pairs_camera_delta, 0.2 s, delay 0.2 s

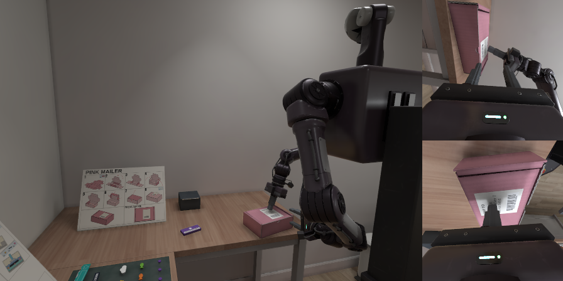R 309 352 1131, -32 95 -2, 46 14 -88, 0. L 369 345 974, -34 -1 94, -3 -100 -2, 50. Base. Camera 602, 2 -99 -15

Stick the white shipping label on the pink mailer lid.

R: position x=+3 y=+11 z=-3 rotation rx=+0.0 ry=-0.1 rz=+0.0 | L: position x=+1 y=+0 z=-1 rotation rx=+0.1 ry=+0.0 rz=+0.0 | base forward=+0 left=+0 turn_left=+0.0
